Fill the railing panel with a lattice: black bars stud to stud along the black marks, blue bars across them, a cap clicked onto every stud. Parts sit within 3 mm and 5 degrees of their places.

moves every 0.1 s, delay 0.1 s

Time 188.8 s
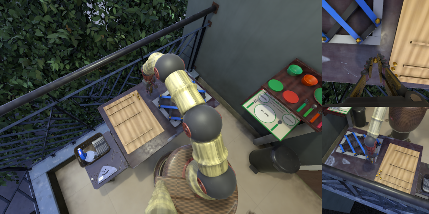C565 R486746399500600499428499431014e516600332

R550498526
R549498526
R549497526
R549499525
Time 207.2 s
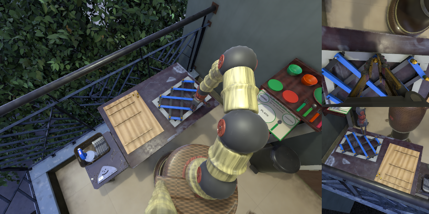C565 R571754364499600499429499430014e565588326

R500501499
R500503499
R501502499500500500510
R501500499500500500508
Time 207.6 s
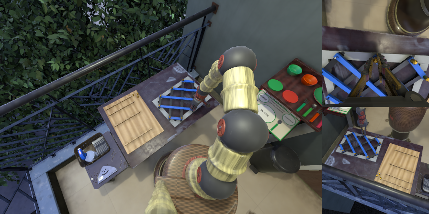C565 R570756364499600499429499430014e565589326

hold
hold
hold
hold
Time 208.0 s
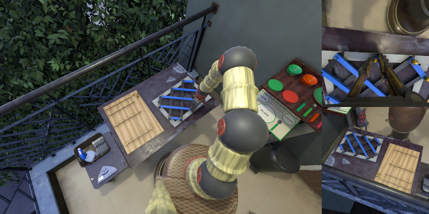C565 R571756364499600499429499430022e565589326

R500498500
R500494500
R500490499
R499488498
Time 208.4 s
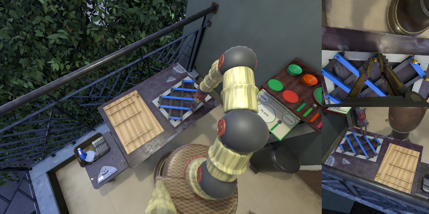C565 R570754364499600499429499430022e565587325

R498490497
R499494497
hold
hold
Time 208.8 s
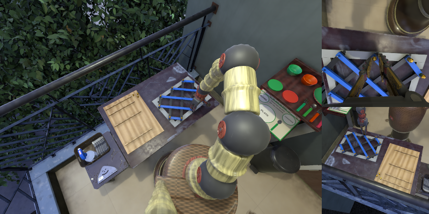C565 R570752363499600499429499430022e564585324

R500499500500500500478
hold
hold
hold
hold
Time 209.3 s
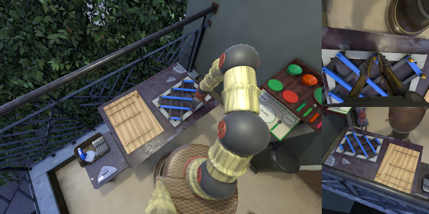C565 R570752363500600499429499430013e564585324

hold
hold
hold
R501499499
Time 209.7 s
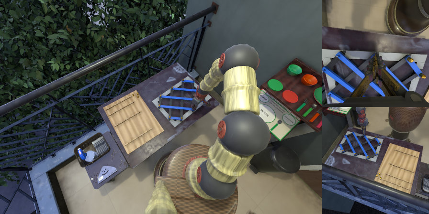C565 R570752363500600499429499430000e564585324

R501502499
R500506499
R500511499
R500514498
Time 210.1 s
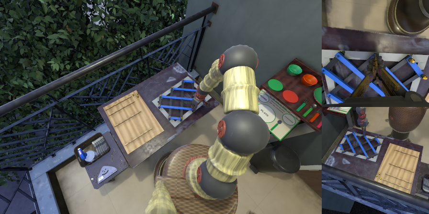C565 R570753364500600499429499430000e564587326

R500518498500500500500
R500521498
R501500503500500500510
R501500503500500500505
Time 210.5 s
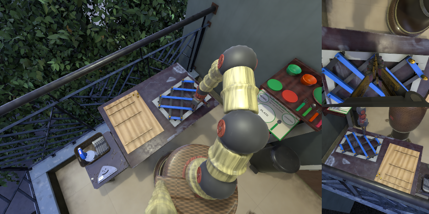C565 R570753365500600500429500430000e564587327

hold
hold
hold
R499492498500500501497
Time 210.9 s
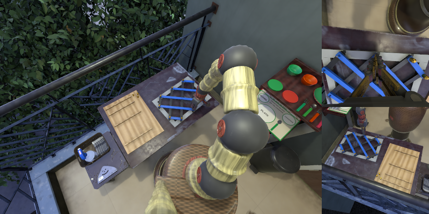C565 R570753365500600500429500430000e564587326

R495485499
R481481505501500500505
R465482508501500500526
R453488511500500500500
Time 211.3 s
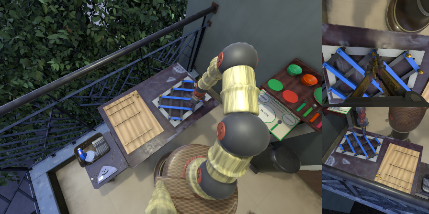C565 R562747366500600500429500430000e558582323

R448494513
R447498514
R447498514
R447498513
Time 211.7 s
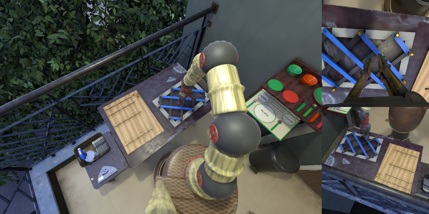C565 R540746372501600500428500430026e543583325

R447498513
R447498513
R447498514
R447498513
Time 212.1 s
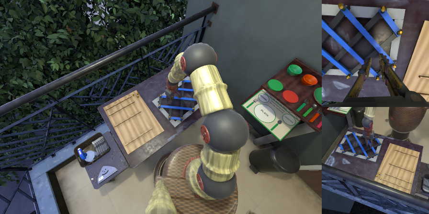C565 R517746378501600500428500430026e529586326

R447498514
R447498514
R447498514
R448497513
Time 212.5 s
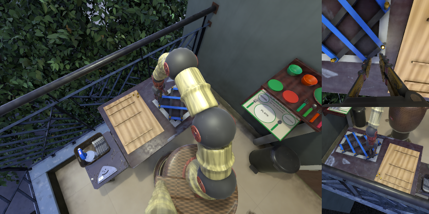C565 R493746385501600499429500430026e517592327

R448497513
R447498513
R447498513
R449498513
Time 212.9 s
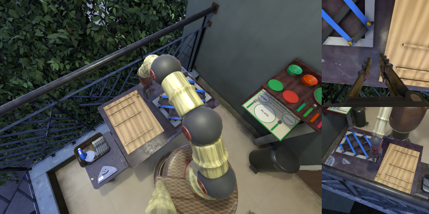C565 R470746391501600499428500430026e505600327

R452500512
R463506509
R475511506
R488512502
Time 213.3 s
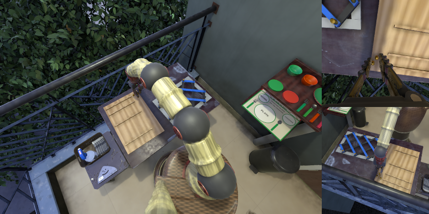C565 R454749395501600499429500430026e497610328

R497510501
hold
R502500499
hold
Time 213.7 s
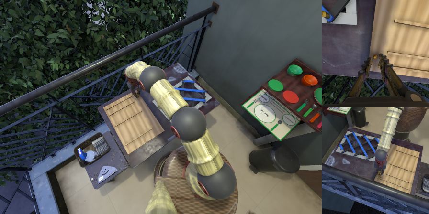C565 R453752396500600500429500430026e496613328

hold
R502505499
R502512499
R502518499
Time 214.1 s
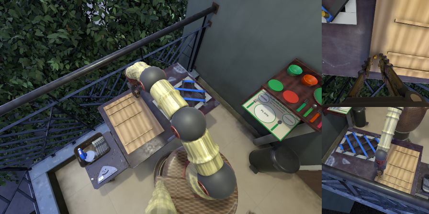C565 R453755396500600500429500430026e496616329

R501518500501500500490
R501511499
R501504498
hold
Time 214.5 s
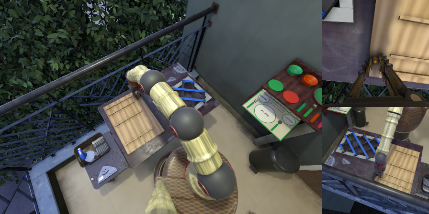C565 R453761396500600500429500430026e495620329

hold
R501497499500500500478
hold
hold
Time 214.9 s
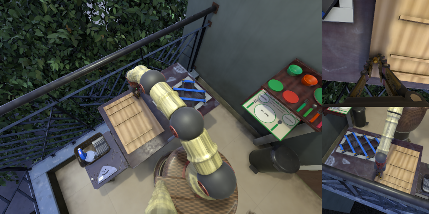C565 R453761396500600500429500430015e495620329

hold
hold
hold
hold
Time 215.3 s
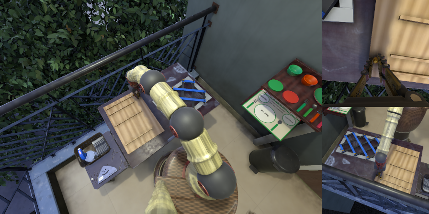C565 R453761396500600500429500430014e495620329

hold
R501491499
R502483499
R506469501
